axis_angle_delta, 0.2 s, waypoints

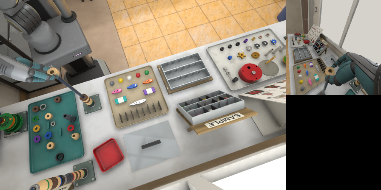R 479 83 1067, -18 47 -86, 93 37 0, 14, tips 13 22 104, 13 59 105, 6 38 53. Base. Camera 792 239 1419, -34 11 -93, 46 89 -6

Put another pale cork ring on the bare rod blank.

position: 0.0 0.0 -0.3; rotation: 0.79 0.53 0.30 0.1; gripper: 0.0; thumb: 0.1 1.1 -0.3; index: 0.1 -1.1 -0.2; middle: 0.0 0.0 0.0
